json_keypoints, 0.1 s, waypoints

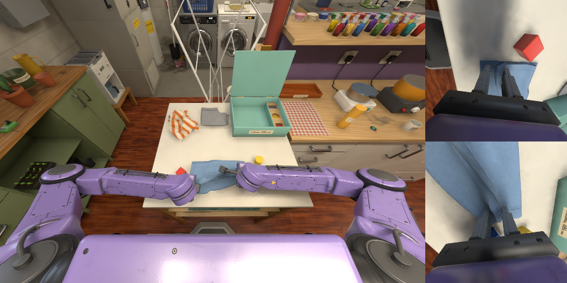R 377 -123 26, 42 0 -91, 91 -7 42, 28. L 319 92 25, 33 0 -94, 94 -7 33, 28. Base. Head 0 55. Camera 122 0 651, 57 0 -82, 0 -100 0
{"right": {"points": [326.6, -123.2, 134.8, 355.3, -121.3, 15.8, 398.7, -124.4, 35.9]}, "left": {"points": [279.3, 92.8, 138.4, 341.9, 90.7, 33.2, 296.7, 94.2, 17.2]}, "base": [0.0, 0.0, 0.000], "head": [-0.001, 0.959]}

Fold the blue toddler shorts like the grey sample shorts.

{"right": {"points": [342.4, -123.2, 142.5, 349.9, -121.3, 20.3, 396.2, -124.4, 32.6]}, "left": {"points": [289.9, 92.7, 142.7, 339.2, 90.7, 30.7, 292.4, 94.2, 20.3]}, "base": [-0.3, 0.0, -0.001], "head": [0.001, 0.959]}
